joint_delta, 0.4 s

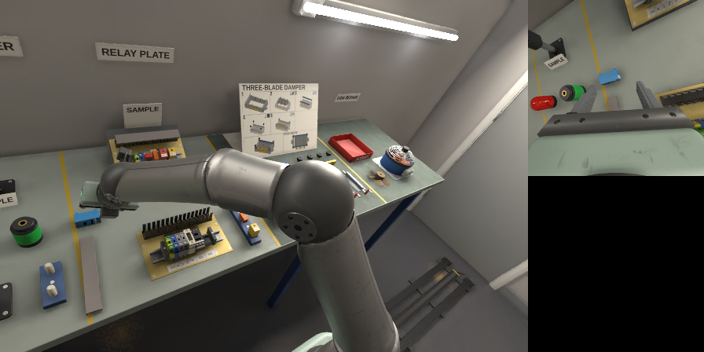R joints -39 33 -7 94 -19 23 65, 619 331 109, 54 13 -83, -19 -94 -27, 73. Torso joints 475. Camera 95 368 696, 54 -55 -64, -51 -82 26

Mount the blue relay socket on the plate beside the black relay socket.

R382616391408375521530500
